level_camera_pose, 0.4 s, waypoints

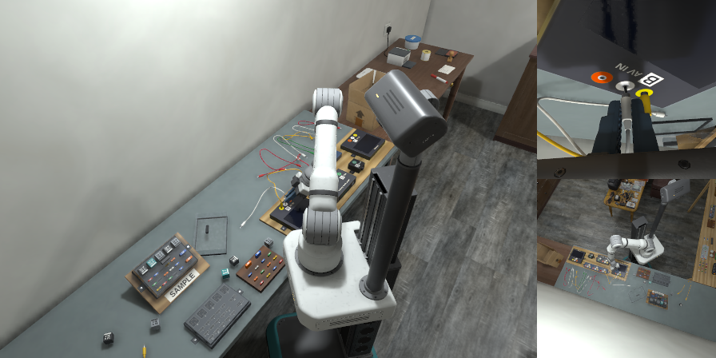R 39 1204 1167, -64 77 -7, 10 -1 -99, 9. Base. Camera 1279, -3 68 73, 100 4 0
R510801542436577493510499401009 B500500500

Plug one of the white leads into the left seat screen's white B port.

R510804542436576493510500401000
